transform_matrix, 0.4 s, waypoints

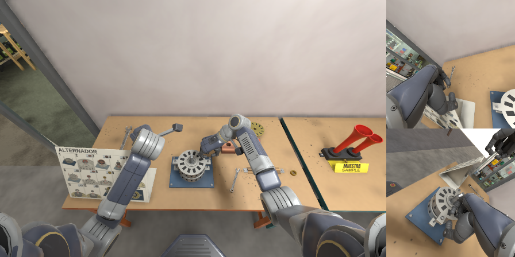R 486 -72 149, 0 1 -100, -16 99 1, 10, tips 18 28 106, 18 61 107, 6 44 73, -10 40 65, -21 39 59. L 471 173 290, 15 4 -99, -84 -53 -15, 10, tips 17 -28 106, 18 -62 107, 6 -44 73, -10 -40 65, -21 -39 59. Base. Head 0 50. Camera 111 0 811, 64 0 -77, 0 -100 0
right matrix: -0.987 -0.159 0.000 0.486 -0.159 0.987 0.014 -0.072 -0.002 0.014 -1.000 0.149; gripper: 0.010; thumb: 0.018 0.028 0.106; index: 0.018 0.061 0.107; middle: 0.006 0.044 0.073; ring: -0.010 0.040 0.065; little: -0.021 0.039 0.059
left matrix: 0.528 -0.835 0.152 0.471 -0.848 -0.528 0.044 0.173 0.044 -0.152 -0.987 0.290; gripper: 0.010; thumb: 0.017 -0.028 0.106; index: 0.018 -0.062 0.107; middle: 0.006 -0.044 0.073; ring: -0.010 -0.040 0.065; little: -0.021 -0.039 0.059
base: 0.000 0.000 0.000
head: 0.001 0.872

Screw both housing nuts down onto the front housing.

right matrix: -0.987 -0.159 0.003 0.488 -0.159 0.987 0.011 -0.071 -0.005 0.011 -1.000 0.145; gripper: 0.007; thumb: 0.017 0.031 0.106; index: 0.018 0.062 0.108; middle: 0.006 0.043 0.074; little: -0.021 0.038 0.060
left matrix: 0.665 -0.744 0.063 0.465 -0.747 -0.665 0.025 0.109 0.023 -0.064 -0.998 0.226; gripper: 0.007; thumb: 0.017 -0.031 0.107; index: 0.018 -0.062 0.108; middle: 0.007 -0.044 0.074; ring: -0.010 -0.040 0.066; little: -0.021 -0.039 0.060
base: 0.000 0.001 0.000
